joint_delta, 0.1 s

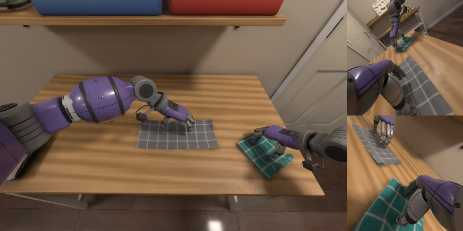R joints 50 87 -61 114 64 -21 9, 400 -338 818, 1 0 -100, 88 47 1, 59, tips 15 10 125, 21 84 125, 4 85 126, -12 83 122. L joints 87 30 -80 90 88 -54 -39, 468 -12 843, 0 0 -100, 1 100 0, 80, tips 15 1 124, 21 -94 125, 4 -94 126, -12 -94 122. Torso joints 440. Base. Head 0 52. Camera 158 0 1317, 62 0 -78, 0 -100 0

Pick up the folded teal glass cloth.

R501507492505587504381487t501509499i499494500m500496499r500496500 L500500500500500500500501t500500500i500500500m500500500r500500500 B500500500
